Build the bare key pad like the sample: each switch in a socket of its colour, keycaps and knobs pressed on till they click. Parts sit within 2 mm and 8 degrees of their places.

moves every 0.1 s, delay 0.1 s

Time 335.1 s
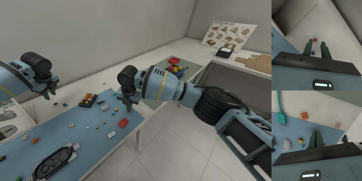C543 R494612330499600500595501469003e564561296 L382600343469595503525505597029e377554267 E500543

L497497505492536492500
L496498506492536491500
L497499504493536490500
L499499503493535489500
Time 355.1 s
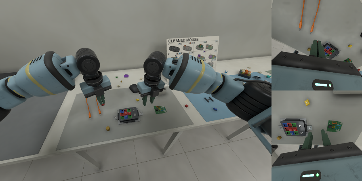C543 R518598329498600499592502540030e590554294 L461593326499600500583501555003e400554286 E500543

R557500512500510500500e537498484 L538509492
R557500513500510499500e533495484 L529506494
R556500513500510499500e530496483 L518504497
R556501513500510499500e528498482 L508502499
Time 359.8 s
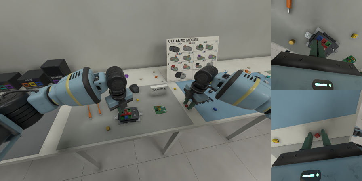C543 R579616339500600500523500403030e622561274 L484608321500600501583500555003e414562291 E500543

R498490500 L500504500
R499490501 L500503500
hold
R500499500
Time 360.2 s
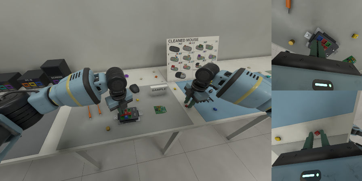C543 R578614339499600500523500403024e622560274 L484609321500600501583500555003e414562291 E500543

R500500500500500500493
hold
R500500500500500500493
hold
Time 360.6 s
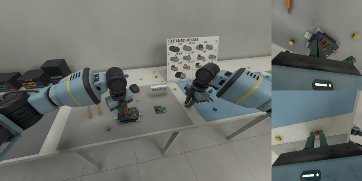C543 R578613339499600500523500403011e622560274 L484609321500600501583500555003e414562291 E500543

R500500500500500500496
hold
R500500501500500500497
hold
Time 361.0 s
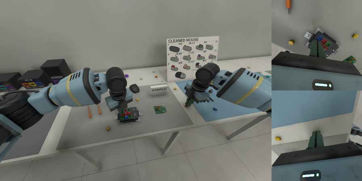C543 R578613339499600500523500403003e622560274 L484609321500600501583500555003e414562291 E500543

hold
hold
R499487500 L500502500500500500510
R497474499500498500500 L500502500500500500506
R485466498500491500500
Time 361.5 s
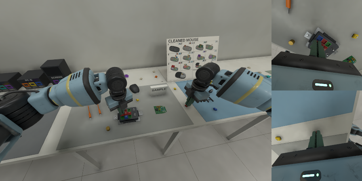C543 R578611339499600500523500403003e622560274 L484609321500600501583500555005e414562291 E500543

R470468496500484500500 L500501500
R455479495500481500500e480492518
R444492494500480500500e474495521 L499499501
R440499493500480500500 L495490503
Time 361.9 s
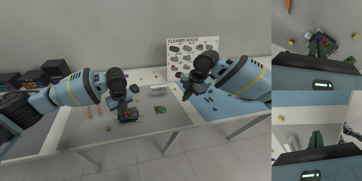C543 R566599337499600500542500409003e617555279 L484609321500600501583500555007e414562291 E500543

R439500493500481500500 L488479507500501500523e492485500
R439499493501481500500 L476475514500505500500
R439500493501480500500 L464479520500509500500
R439501493500480501500 L455488526500511500500
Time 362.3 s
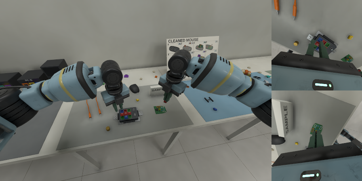C543 R539598334500600500567500426003e602555289 L478602324500600501585500552024e410558290 E500543

R440500493500481501500e456497515 L450496529500512500500
R440500493500481500500 L448499530500512500500
R440499493500481500500 L448499530500512500500
R447500494500481501500 L448500529500512501500
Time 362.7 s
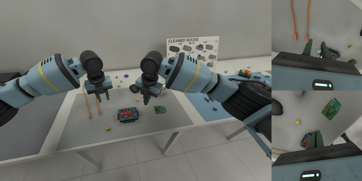C543 R516598331500600500584500446003e581555296 L460598335500600501592500539030e400555286 E500543

R455500495501481501500 L448501529500511501500e490493495
R466500496501484500500 L449500529500511501500e494491498
R475500497501488500500 L450499529500512500500e498493499
R487500499500493501500 L454499526500512500500e502495502
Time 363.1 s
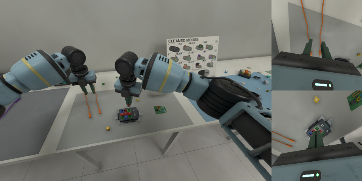C543 R494598328500600500596500472003e563554297 L437598348500600500597500522030e395552283 E500543

L461500522500511501500e505495503
L471500517501510501500
L479499513501508501500
L489500507
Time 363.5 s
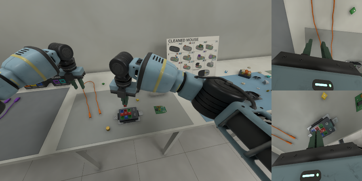C543 R489598328499600500598501480003e560553297 L417598359500600500600500504030e397550284 E500543

hold
hold
L500500500500500500500
hold
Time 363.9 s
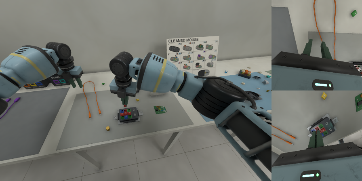C543 R489598328499600500598501480003e560553297 L414598361499600500600501500030e398550285 E500543

hold
hold
R500513498
R499525497500500499500
R500524498
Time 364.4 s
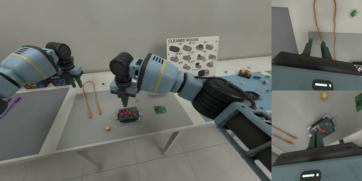C543 R489600328499600500598501480003e560554297 L414598361500600500600500500030e398550285 E500543

R500514500
R500506500
hold
hold
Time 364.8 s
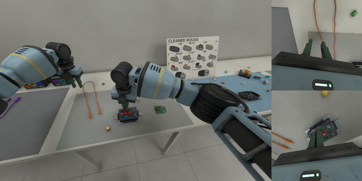C543 R489607327500600500598500480003e560558296 L414598361500600500600500500030e398550285 E500543

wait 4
R500500500501500501500
hold
R500502500
R500504500
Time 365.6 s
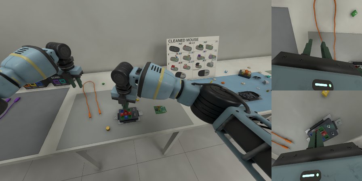C543 R489607327499600501598501480003e561558296 L414598361500600500600500500030e398550285 E500543

hold
hold
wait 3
R500503501e501497500
R500504501
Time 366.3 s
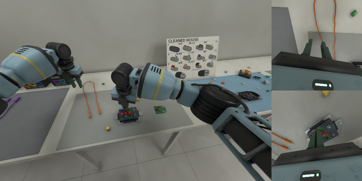C543 R489608327499600501598501480003e561559296 L414598361500600500600500500030e398550285 E500543

R500503501
hold
hold
hold
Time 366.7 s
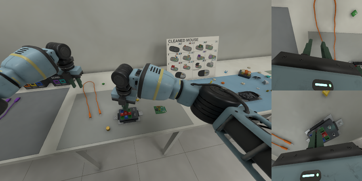C543 R489609327499600501598501480003e561559297 L414598361500600500600500500030e398550285 E500543

hold
R501501501500500500510
R501501501500500500506
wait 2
R502494500
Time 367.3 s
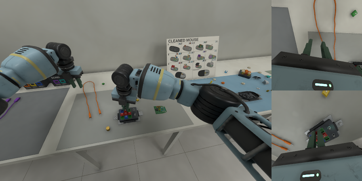C543 R489609327499600500598501480007e561559296 L414598361500600500600500500030e398550285 E500543

R508483500
R520475502501499500523
R534475503500498500500
R545482504500497500500
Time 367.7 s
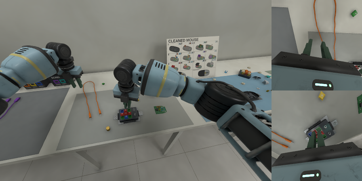C543 R494603328499600501598501481009e565556297 L414598361500600500600500500030e398550285 E500543

R553492505500497500500
R557499506500497500500e550498491
R559501506500497499500
R559500506500497499500
